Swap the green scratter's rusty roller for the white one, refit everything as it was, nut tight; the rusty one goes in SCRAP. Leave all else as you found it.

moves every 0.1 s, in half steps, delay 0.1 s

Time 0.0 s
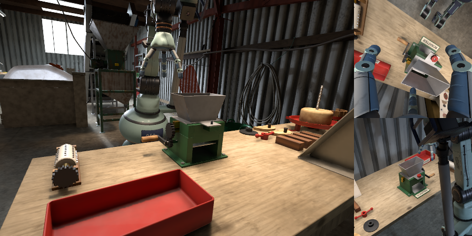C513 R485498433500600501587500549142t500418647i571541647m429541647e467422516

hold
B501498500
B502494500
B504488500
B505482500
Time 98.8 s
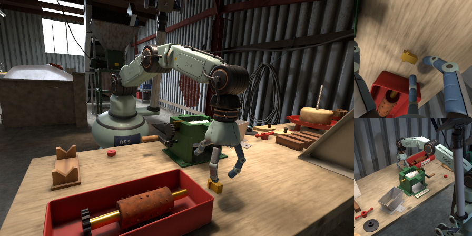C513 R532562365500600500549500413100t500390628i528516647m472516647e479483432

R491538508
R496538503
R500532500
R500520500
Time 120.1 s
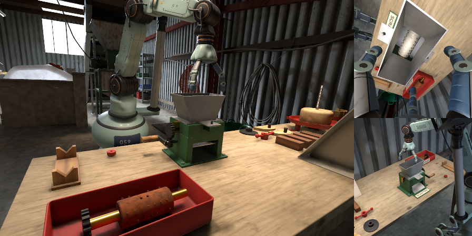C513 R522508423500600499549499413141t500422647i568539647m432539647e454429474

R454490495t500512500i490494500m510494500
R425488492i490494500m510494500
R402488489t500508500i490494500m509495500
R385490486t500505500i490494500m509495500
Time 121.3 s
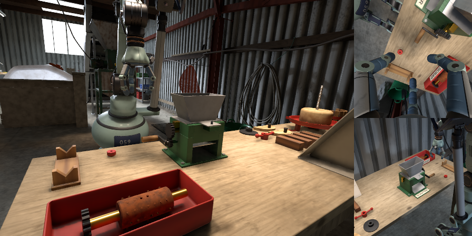C513 R459515416501600500549499413075t500450647i537521647m462522647e434421493

R423592491t500509499i486492497m515491497
R437604492t500504500i499500500m501499500
R452610493t500501500m498501500
R469610496
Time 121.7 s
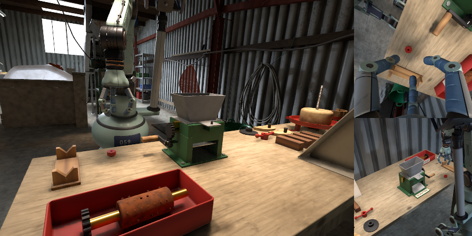C513 R444536414501600500549500413059t500459647i531518646m469518646e436422486

R479606498
R489588498
R496568499
R498544500
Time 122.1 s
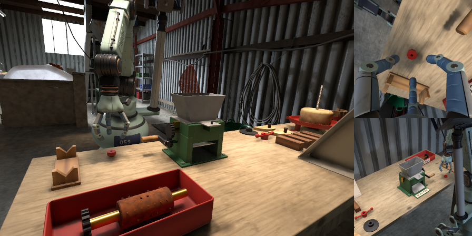C513 R440557414500600500549500413066t500459647i535521647m465520647e437427470

R498526502
R500512500
hold
hold
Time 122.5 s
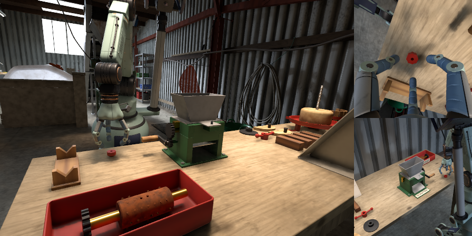C513 R440562414500600500549500413066t500459647i535521647m465520647e438429465

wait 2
R501518504t500512500i490494500m510494500
R499534506
R499540506t500513500i489494500m511494500
R500538502t500513500i489494500m511494500
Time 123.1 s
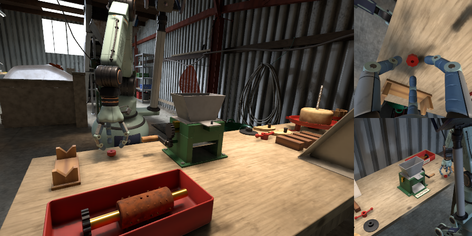C513 R440566415500600500549500413050t500468647i529517647m471517647e438430462

R500532502t500512500i489494500m511494500
R500520500t500502499i497498499m502499499
R500510500t500506497i492495496m508495496
R500504500t500512494i485491492m515491492
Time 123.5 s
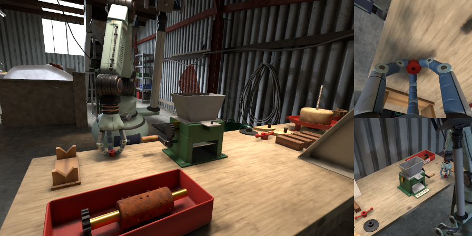C513 R440572415500600500549500413028t500479647i519512647m480512647e439433457

Rt500516493i482489490m519489490
Rm518490491
hold
hold
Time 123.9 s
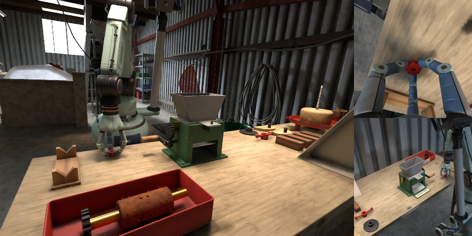C513 R440572415500600500549500413025t500480646i518510646m482511646e439434456

R500482500i482490491
R500458500
R505432503
R513412506
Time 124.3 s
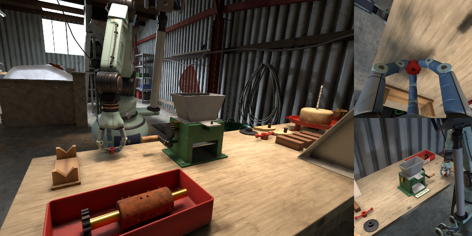C513 R440568415500600500549500413025t500480646i518510646m482511646e439431460

R527396513
R541392520
R559396529
R570406535
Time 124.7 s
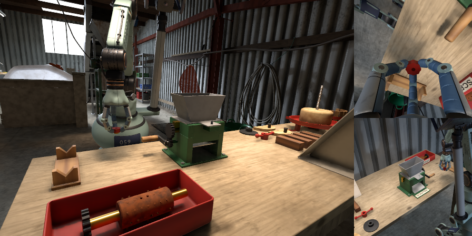C513 R445547418500600499549499413025t500480646i518510646m482511646e437423479

R581416539
R590424541
R596438544
R601448547
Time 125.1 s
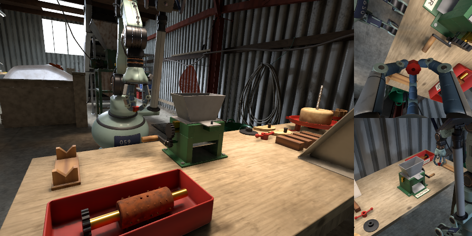C513 R462528426499600499549499413025t500480646i518510646m482511646e433420495

R606456550504500497500
R608466552
R611480553m517489491
R611492553
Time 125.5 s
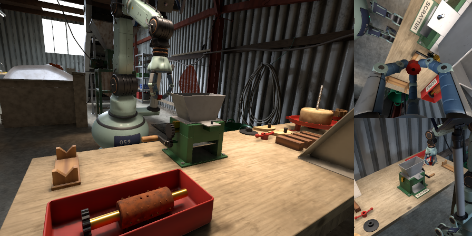C513 R484518437499600499549500413025t500480646i518510646m482511646e430420494

R599512548
R583530540
R554544526
R527550513
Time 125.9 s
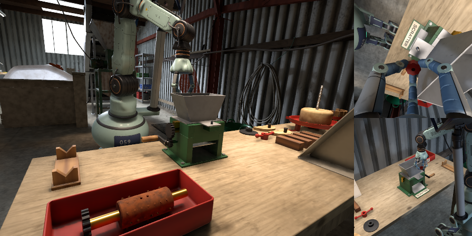C513 R504519447499600499549500413025t500480646i518511646m481510646e437422487

R511542506
R504526501
R502512500
R500506500
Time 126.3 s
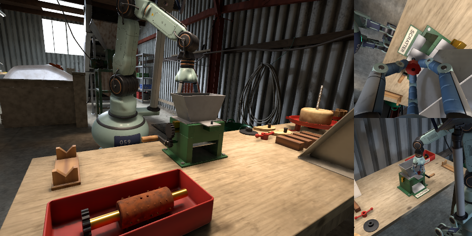C513 R508527448500600500549500413025t500480646i518511646m481510646e442423485

hold
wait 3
R502500500
R502502500
R502508500
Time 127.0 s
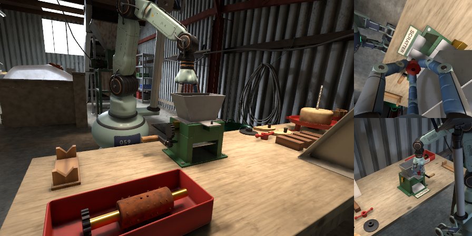C513 R508528448500600500549500413025t500480646i518511646m481510646e442423484

R500512500
R500512500
R500510500
R500512500
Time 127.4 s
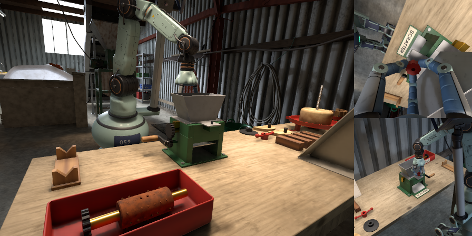C513 R509530448500600500549500413025t500480646i518511646m481510646e443423484

R500512502
R500510502
R500506500
hold
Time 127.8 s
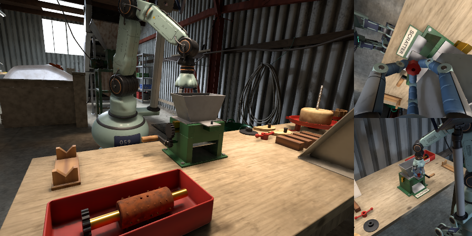C513 R509533448500600500549500413025t500481646i518511646m481510646e444424483

hold
Rt500508497i491494496m510494496
Rt500501500i499499500m501499500
R496500501t500498500i502501500m498501500
R490502502t500496500i503502500m497502500
R484502501t500490500i507504500m492504500
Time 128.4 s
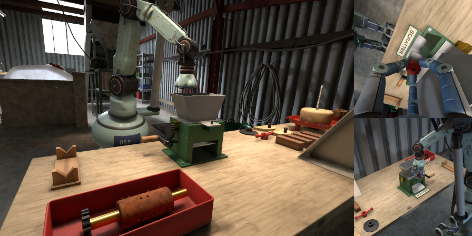C513 R508533448500600500549500413028t500480646i519512647m480511646e444424483

R480502500t500478500i519510499m482510500
R475502499t500469500i531516497m474515500
R475502499t500464500i541522494m469519500
R475500499i525514498m477513500
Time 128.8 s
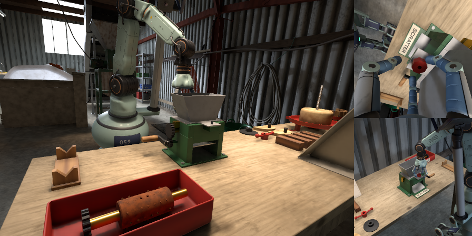C513 R504533448500600500549500413068t500458647i538522646m464520647e441423484

R475500499i509505501
R478500500i497498503
R482500500
R489500498
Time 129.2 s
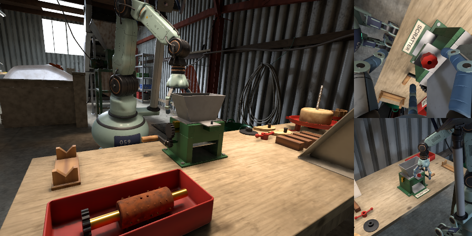C513 R499533448500600500549500413120t500433647i561535646m442533647e438422486

Rm500501500
Ri499500500
R500500500
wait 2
R501500494
R498500488
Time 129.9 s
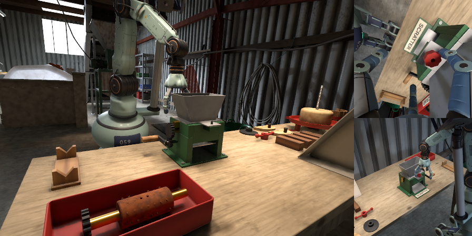C513 R497533448500600500549500413118t500433647i559534647m442534647e437422487

R488502490
R478500492
R474500491
R471500489i494497501
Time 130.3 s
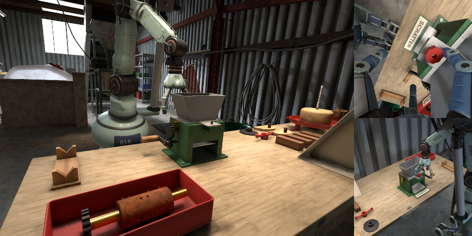C513 R495533446500600500549500413122t500433647i563536646m442534647e437422487

R470500494i491494502
R470500502i489491503
R470500514i489489503
R478500525i490489502
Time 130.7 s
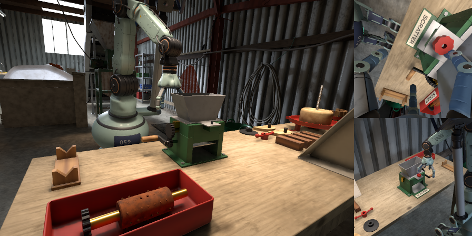C513 R490534444500600500549500413122t500433646i561541645m442534647e434421489

R492500532
R506500531i500493500
R517500523i505496500
R523500514i507498500
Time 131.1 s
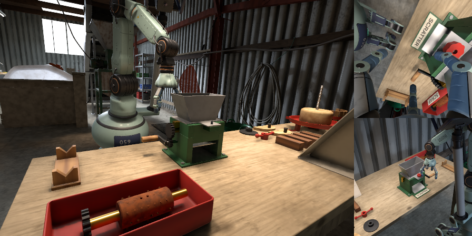C513 R487533450500600500549500413112t500433647i549530647m442534647e431420492

R527502505i508502500
R528502497i509506499
R524502485i510507499
R518500476i509508498
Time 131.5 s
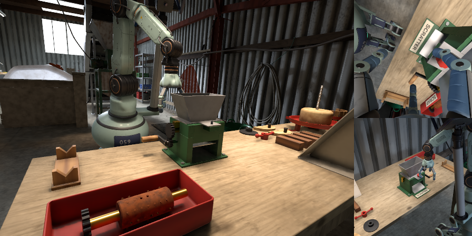C513 R492534452500600500550500413113t500433647i554523648m442534647e433421490

R507500472i506511499
R498500470i502512499
R486500472i496511500
R478500480i491508501
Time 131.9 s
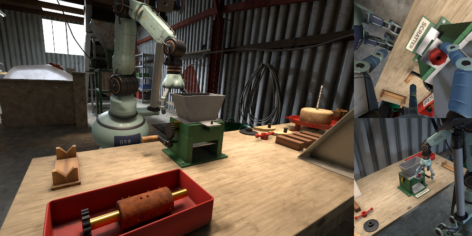C513 R495534447500600500550500413124t500433647i571529645m442534647e436422488

R471498489i487503503
R469498500i483500504
R470500512i482494504
R476500523i483493503
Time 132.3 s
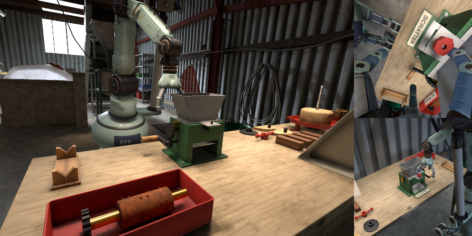C513 R490534445500600500549500413127t500433646i566545644m442534647e434421489

R489500529i488491502
R504502530i495491501
R517502523i500494501
R524502518i506495501
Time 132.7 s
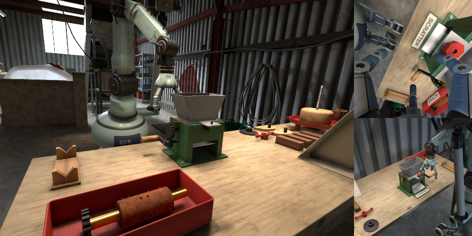C513 R487534450500600500549500413112t500433647i545538647m442534647e431420492

R528502507i512498501
R532504496i517502500
R527506484i521506498
R521504473i521512497
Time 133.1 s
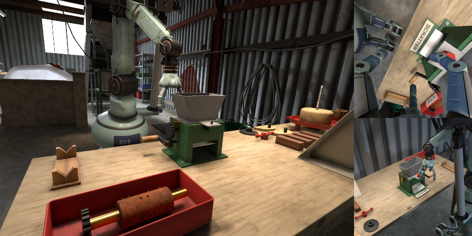C513 R492533452501600500549500413106t500433647i544521648m442534647e433421490

R510502469i517516496
R498500468i509517497
R486498472i501513498
R478498482i495507500
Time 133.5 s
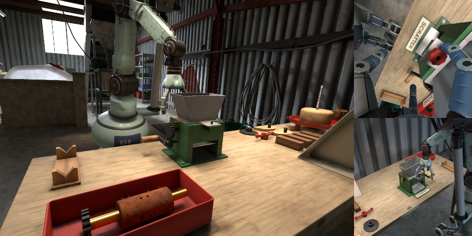C513 R495534447500600500550500413125t500433647i571532644m442534647e436422488

R474500491i491501502
R471500500i488498503
R472500512i486494505
R476500523i484490505
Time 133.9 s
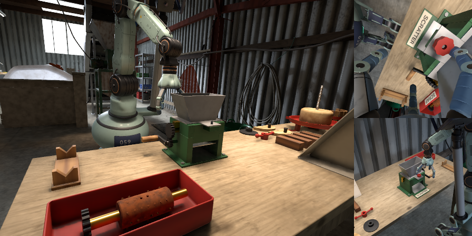C513 R490534445500600500549500413129t500433646i570546642m442534647e435421489

R488500531i486488505
R502502532i490485504
R516504527i498484503
R526502517i505490501
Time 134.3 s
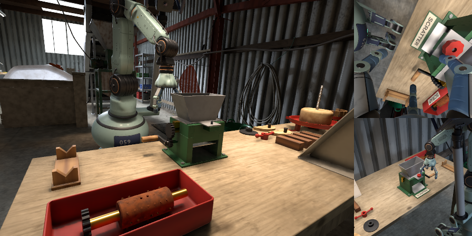C513 R487534450500600500548500412114t500433647i547539647m442534647e431420492

R530502506i510495500
R530504498i515499499
Ri516505498
R509502494i516508497
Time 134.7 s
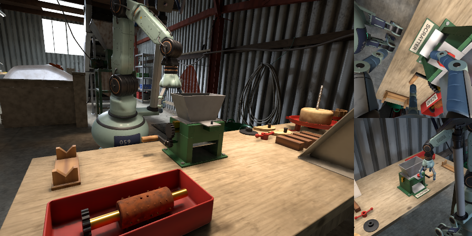C513 R492534452500600500549500413109t500433647i548521648m442534647e433421490

Ri512510497
Ri508511497
R502500498i504510498
R506500489i500507499
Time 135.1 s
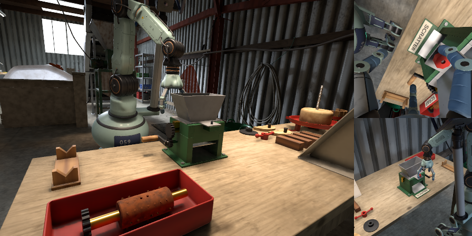C513 R493534452500600500549500413121t500433647i564530646m442534647e434421489

R510500480i498503500
R505500475i496502501
R495500473i494502502
R485500476i491501502
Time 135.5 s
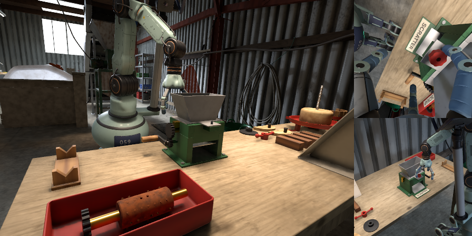C513 R495534448500600500550500413124t500433646i568534644m442534647e436422488

R478500484i488500503
R472500493i485498503
R468500502i484495503
R470500514i485491503
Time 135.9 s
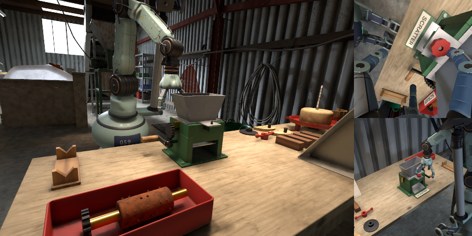C513 R492534445500600500549500413125t500433646i565542644m442534647e435421488

R478500523i488491503
R491500528i493492502
R506502529i502495501
R517502523i507498500
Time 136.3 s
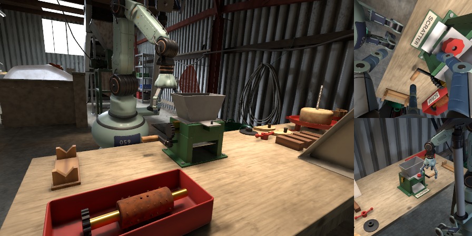C513 R487534449500600500549500413113t500433647i549534648m442534647e432421492

R523500514i510501499
R527500505i513503498
R532502496i514507497
R527502484i514511497
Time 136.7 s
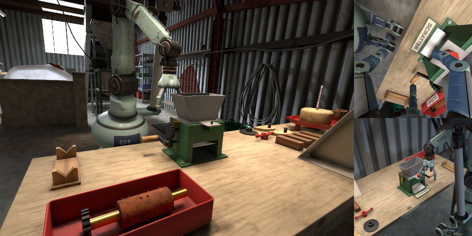C513 R491534452500600500549500413111t500433647i550525648m442534647e432421491

R517502474i513511497
R506500470
R498500470i501508499
R491500475i496506500
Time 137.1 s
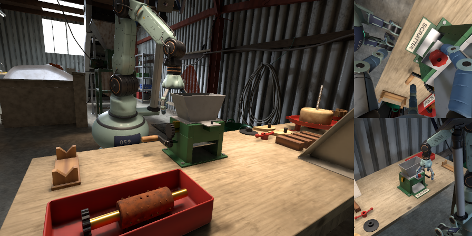C513 R495534448500600500550500413124t500433647i569532645m442534647e436422488

R492500479i492503501
R507500484i489502502
R523500491i488500502
R525500513i493498502
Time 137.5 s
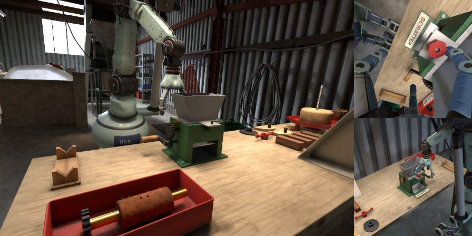C513 R494534444500600500549500413123t500433646i564538645m442534647e438422486

R518500531i497496501
R507498525i500496501
R502498510
hold
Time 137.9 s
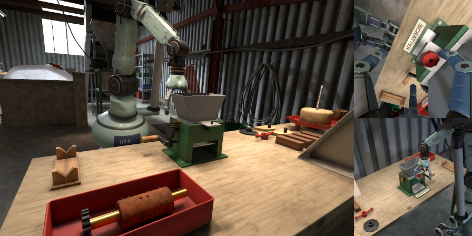C513 R498534448500600500549500413119t500433647i558535646m442534647e438422486

hold
hold
R494500520
R487500539
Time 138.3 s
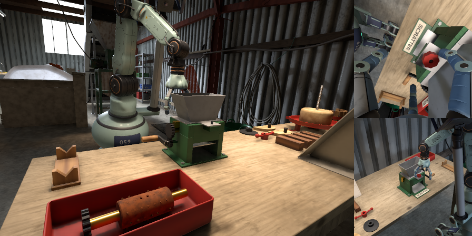C513 R498534449500600500549500413118t500433647i558534646m442534647e438422486

R472500534
R462500516
R476500493
R498500478
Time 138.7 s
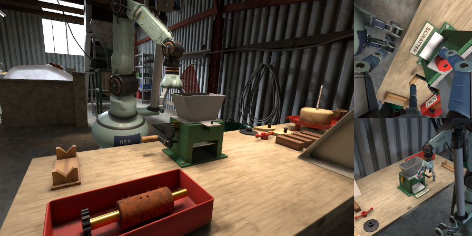C513 R492534454500600500549500413118t500433647i558534646m442534647e432421490

R511500473
R515500475i498503500
R509500472i498505500
R500500469i495508501
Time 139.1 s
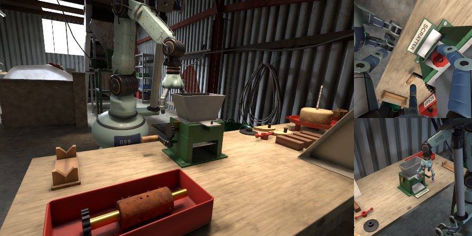C513 R494534450500600500550500414120t500433647i565525646m442534647e435421489

R494500469i491509501
R493500473i485508503
R505500483i482502503
R524500495i483500503
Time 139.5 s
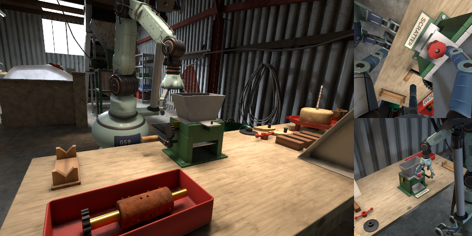C513 R494534444500600500550500413123t500433646i564538645m442534647e437422487

R527500525i492499501
R515498554i501498500
R482498554i505497500
R456500537i504498500
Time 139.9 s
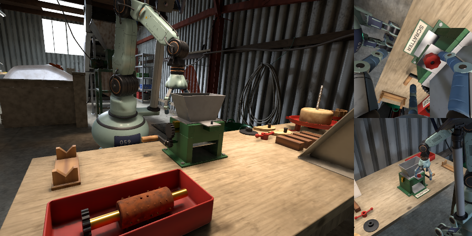C513 R497534451500600500549500413117t500433647i555536647m442534647e437422487

R469500506i503498500
R494500481i501498500
R511502473
R515500473
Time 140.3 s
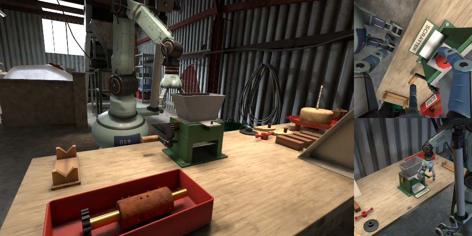C513 R493534452500600500550500413118t500433647i561528647m442534647e433421490

R509500472i497504500
R500500469i495506500
R492500471i491507501
R491500475i486506502
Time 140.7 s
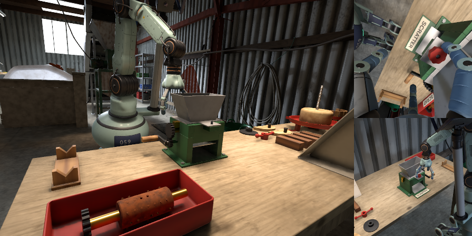C513 R494534447500600500550500414125t500433647i572530644m442534647e436422488

R506498480i482502503
R523500493i480500504
R525500526i486499502
R515500554i499499501
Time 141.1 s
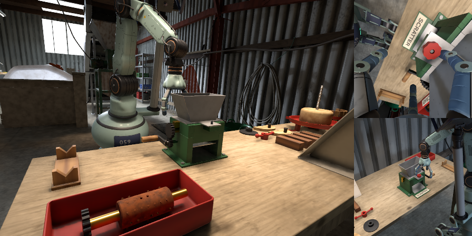C513 R497534445500600500549500413117t500433646i554535647m442534647e439422486

R482498554i504499500
R456500537i505498500
R467500507i503497500
R494500481i501497500
